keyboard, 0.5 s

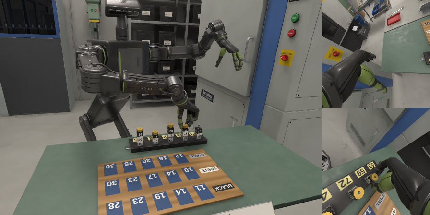R 121 380 823, 0 100 -1, 74 1 67, 28, tips 15 25 124, 23 67 125, 7 68 125, -10 40 66, -21 39 60. L 353 144 1061, 0 100 0, -71 0 70, 96, tips 15 12 123, 21 -106 124, 4 -106 125, -13 -107 122, -28 -104 102. Base. Camera 480, 1 34 94, 100 -3 0

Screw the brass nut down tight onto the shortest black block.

R> d1 q44 x7 thumb 1 5 0 index 0 -3 1 middle 0 -4 0
